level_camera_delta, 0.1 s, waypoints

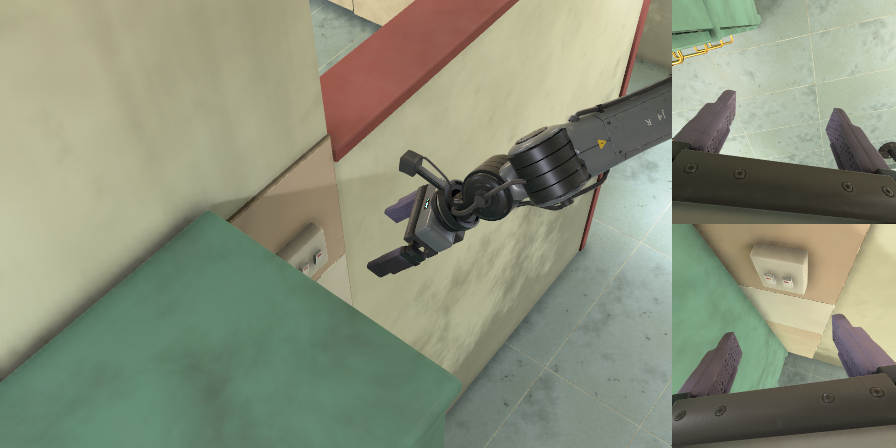R -2 867 685, -68 71 20, 28 0 96, 94. L 188 1355 405, 0 100 0, 90 0 44, 94. Camera 2337, -7 77 64, 100 9 0

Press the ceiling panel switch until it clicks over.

done
